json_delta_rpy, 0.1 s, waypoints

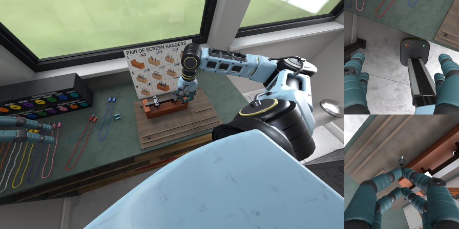R 374 -323 173, 0 -1 -100, 86 52 0, 0, tips 18 -5 131, 19 7 131, -19 5 130, -19 -5 130. L 360 199 379, 0 0 -100, 0 -100 0, 112, tips 19 66 131, 19 -66 131, -19 -66 131, -19 66 131. Base. Head -36 58. Camera 108 -41 629, 42 -31 -85, -59 -81 0

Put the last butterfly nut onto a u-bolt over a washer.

{"right": {"position": {"x": 7.3, "y": 6.5, "z": -0.7}, "rotation": {"roll": 0.0, "pitch": 0.6, "yaw": 34.5}, "thumb": {"thumb_x": 0.0, "thumb_y": 11.6, "thumb_z": -6.0}, "index": {"index_x": 0.0, "index_y": -19.9, "index_z": -10.1}, "middle": {"middle_x": 0.0, "middle_y": -16.6, "middle_z": -9.1}, "ring": {"ring_x": 0.0, "ring_y": 16.2, "ring_z": -9.0}}, "left": {"position": {"x": 0.3, "y": 0.8, "z": -0.2}}, "base": {"forward": -0.1, "left": -0.1, "turn_left": 0.0}, "head": {"pan": 0.2, "tilt": 0.0}}
